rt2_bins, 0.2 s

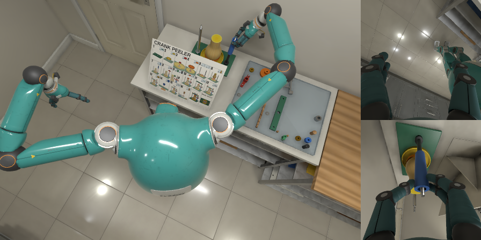R 532 -415 232, 13 46 -88, -95 32 3, 20, tips 0 -19 145, 12 18 146, -12 19 147. L 232 430 278, 0 0 -100, 0 -100 0, 126, tips 0 75 145, 12 -74 147, -12 -74 147. Base. Camera -175 -42 1131, 30 -3 -95, -10 -100 0

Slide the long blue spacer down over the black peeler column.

0 128 128 101 128 128 128 243 128 128 128 128 128 128 128 128 128 128 128 128 128 128 128 0 128 128 128 128 128 128 128 128 128 128 128 128
